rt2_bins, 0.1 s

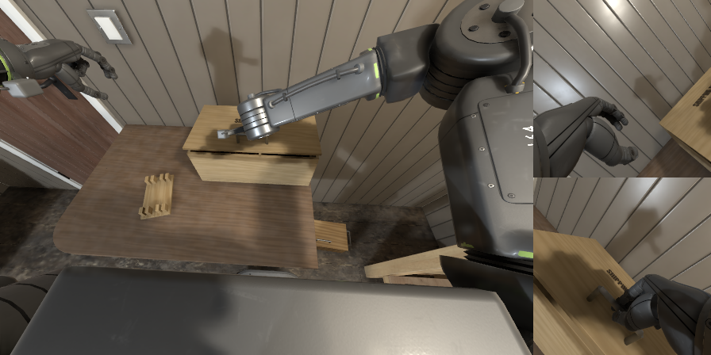R 518 67 223, 13 2 -99, 98 16 14, 0, tips 13 35 104, 21 46 107, 5 42 104, -9 36 47, -18 35 43. L 471 360 401, 42 -8 -90, -89 16 -43, 34, tips 13 -16 105, 20 -62 105, 6 -63 106, -8 -33 55, -18 -33 50. Base. Head 3 57. Camera 126 6 611, 53 3 -85, 5 -100 0

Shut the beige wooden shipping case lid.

0 128 128 126 128 128 128 255 128 128 128 128 128 128 128 128 128 128 128 128 128 128 128 128 128 128 128 128 128 146 128 128 128 128 128 128 128 128 128 128 128 128 128 128 128 128 128 128 128 128
